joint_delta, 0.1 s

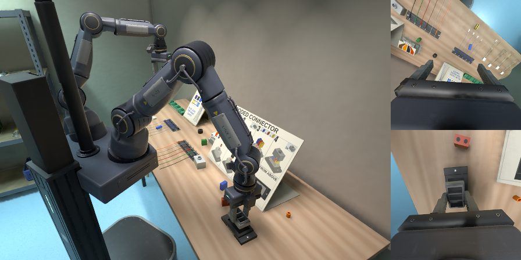R joints 83 32 2 98 -9 34 43, 115 -608 63, -3 5 -100, 89 -46 -5, 41. L joints -26 36 -1 71 -18 82 29, 510 62 370, 0 0 -100, 0 100 0, 110. Torso joints 558. Base. Camera -399 -830 669, 71 54 -46, 59 -81 -4

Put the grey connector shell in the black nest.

R497513496496501491505490 B500500500
